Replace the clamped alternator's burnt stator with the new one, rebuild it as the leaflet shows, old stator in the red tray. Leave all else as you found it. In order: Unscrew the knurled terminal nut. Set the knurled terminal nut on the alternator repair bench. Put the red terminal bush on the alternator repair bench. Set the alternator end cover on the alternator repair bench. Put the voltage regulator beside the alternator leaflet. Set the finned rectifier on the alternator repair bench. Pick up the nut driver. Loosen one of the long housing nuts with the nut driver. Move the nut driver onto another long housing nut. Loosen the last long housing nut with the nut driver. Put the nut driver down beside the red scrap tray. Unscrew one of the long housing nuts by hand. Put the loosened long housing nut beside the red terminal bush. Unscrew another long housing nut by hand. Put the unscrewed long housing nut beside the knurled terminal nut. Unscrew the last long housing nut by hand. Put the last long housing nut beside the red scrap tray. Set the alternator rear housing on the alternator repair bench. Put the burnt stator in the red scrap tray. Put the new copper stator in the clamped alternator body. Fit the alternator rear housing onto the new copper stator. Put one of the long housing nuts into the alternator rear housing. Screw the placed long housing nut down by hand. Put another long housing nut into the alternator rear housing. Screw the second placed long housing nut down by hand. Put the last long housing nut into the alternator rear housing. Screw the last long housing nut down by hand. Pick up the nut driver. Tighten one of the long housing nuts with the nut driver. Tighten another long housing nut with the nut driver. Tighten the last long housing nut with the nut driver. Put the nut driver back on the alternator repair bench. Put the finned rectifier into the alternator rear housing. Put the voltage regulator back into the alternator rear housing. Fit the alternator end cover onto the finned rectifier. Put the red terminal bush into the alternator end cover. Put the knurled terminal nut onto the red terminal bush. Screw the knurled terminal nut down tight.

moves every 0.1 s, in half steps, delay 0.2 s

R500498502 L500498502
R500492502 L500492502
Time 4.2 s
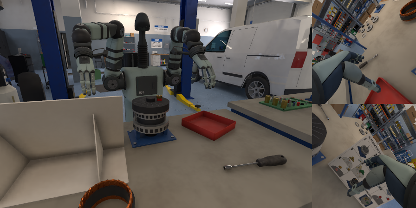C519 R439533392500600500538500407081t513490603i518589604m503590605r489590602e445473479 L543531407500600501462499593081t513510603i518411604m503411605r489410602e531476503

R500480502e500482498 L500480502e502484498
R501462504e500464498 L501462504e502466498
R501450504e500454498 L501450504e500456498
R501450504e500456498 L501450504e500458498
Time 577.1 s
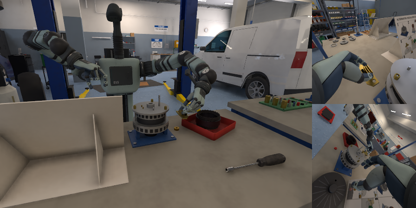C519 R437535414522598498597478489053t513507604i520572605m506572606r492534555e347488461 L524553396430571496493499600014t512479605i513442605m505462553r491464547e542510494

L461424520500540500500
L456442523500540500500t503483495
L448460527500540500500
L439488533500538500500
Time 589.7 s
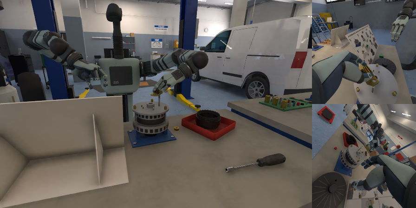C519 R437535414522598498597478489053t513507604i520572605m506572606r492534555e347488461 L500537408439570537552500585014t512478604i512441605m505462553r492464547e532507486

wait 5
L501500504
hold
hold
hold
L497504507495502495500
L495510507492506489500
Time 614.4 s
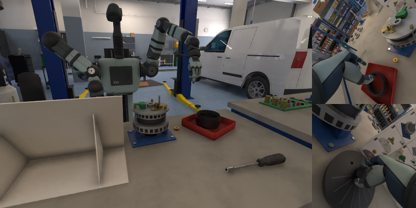C519 R441585410501600500541500409032t513516604i520560606m506561605r492534550e380490445 L544535446499600500494500600022t512485605i512437605m505464562r492466555e509461527

R517402505500496500500t501515497m499492498r500501498
R521394504500496500500t501517496i499491498m499491497e493460536
R526392505500496500500t501520495i499490497m500490497
R526392505500496500500r500501499
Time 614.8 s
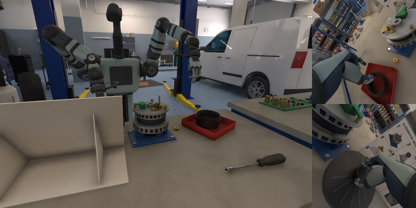C519 R443568410501600500542500409031t513517604i520560606m505561605r492534548e378483451 L544535446499600500494500600022t512485605i512437605m505464562r492466555e509461527

R529392504500494500500
R540398506500494500500t501521495
R553406508500494500500
R571426508500494500500
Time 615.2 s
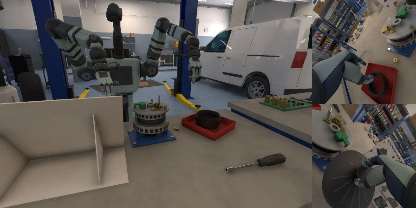C519 R449546410501600500546500411031t513517604i520559605m506561605r492536547e378475459 L544535446499600500494500600022t512485605i512437605m505464562r492466555e509461527

R587444507500494500500
R602472508500494500500
R606492509
R602506510500496498500
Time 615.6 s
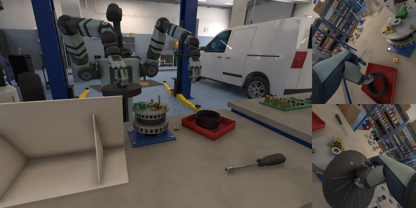C519 R463532411501600500549500413031t512517605i520559605m506561605r492536547e390470465 L544535446499600500494500600022t512485605i512437605m505464562r492466555e509461527

R594508509500496498500
R573508506500496498500
R550504504
R523500503
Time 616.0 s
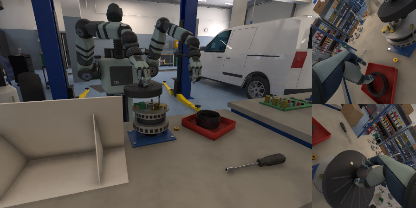C519 R485532412501600500552500414031t512517605i520559605m506561605r492536547e410474466 L544535446499600500494500600022t512485605i512437605m505464562r492466555e509461527

hold
R496498501t503521495m499490497r500501500
hold
hold
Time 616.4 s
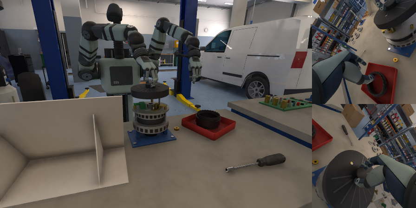C519 R492533413501600500553499415031t512517605i520559605m506561605r492536547e417477467 L544535446499600500494500600022t512485605i512437605m505464562r492466555e509461527

hold
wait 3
Rt501520495
hold
R494496501
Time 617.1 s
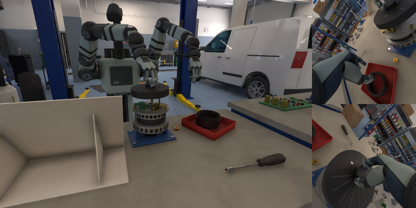C519 R492533412501600500553499415031t513517605i520559605m505561605r492537547e417477466 L544535446499600500494500600022t512485605i512437605m505464562r492466555e509461527

hold
hold
hold
R498512502498498502500
R502526502499496504500t500520495
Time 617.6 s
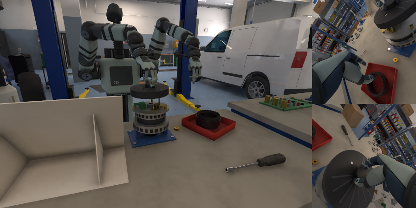C519 R492533412501600500553499415031t513517605i520559605m505561605r492537547e416476466 L544535446499600500494500600022t512485605i512437605m505464562r492466555e509461527

R502534502499496504500e511518483
R502532500496496503500
R500528500498496502500
R498520502
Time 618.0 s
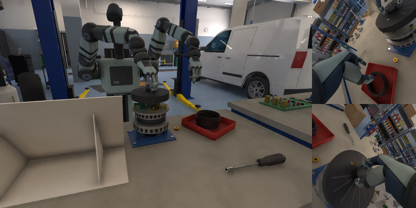C519 R492537412499600499554500416031t513517605i520559605m505561605r492537547e418478465 L544535446499600500494500600022t512485605i512437605m505464562r492466555e509461527

R498518502
R496516503
hold
R496500501
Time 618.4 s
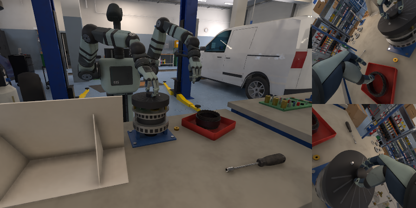C519 R493543412498600499556500417031t512517605i520559605m505561605r492537547e418480463 L544535446499600500494500600022t512485605i512437605m505464562r492466555e509461527

hold
R498498502
hold
R498500502
R496506501
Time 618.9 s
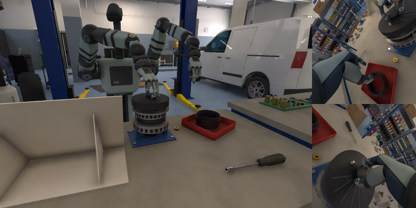C519 R493544412498600499556500417031t512517605i520559605m505561605r492537547e418480463 L544535446499600500494500600022t512485605i512437605m505464562r492466555e509461527

R496514501
R496518501
R496516503
R498508502
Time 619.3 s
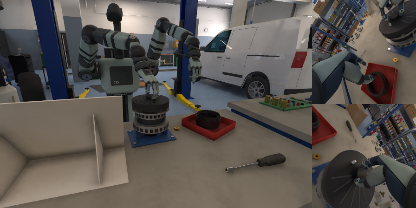C519 R493547412498600499556500417031t512517605i520559605m505561605r492537547e418481462 L544535446499600500494500600022t512485605i512437605m505464562r492466555e509461527

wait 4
R496500501t501516497i499493499m500492498
Rt500505499i500498499m500497499
Rt500499500i500501500m500501500
hold
Ri500501500m500501500
